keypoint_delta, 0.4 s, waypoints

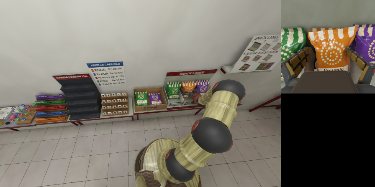R 527 817 673, 1 47 88, 100 -3 0, 132. Base. Head -6 53. Camera 1791, 0 80 60, 100 0 0

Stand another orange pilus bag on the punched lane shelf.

R502499493496501500505500500 B500500500
